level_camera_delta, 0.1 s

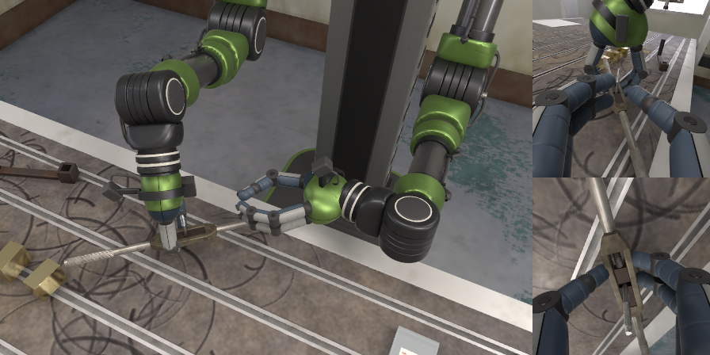R -147 636 442, 0 100 1, -12 -1 99, 22, tips 0 -20 145, 12 17 146, -12 21 145. L -27 565 453, -99 11 -3, -3 0 100, 13, tips 0 15 146, 12 -14 147, -12 -15 146. Camera 1533, 0 75 67, 100 0 0

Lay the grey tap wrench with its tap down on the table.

R500520500499521501485t500529487i500476488m500474488 L535480501500500500501t500500500i500500500m500500500
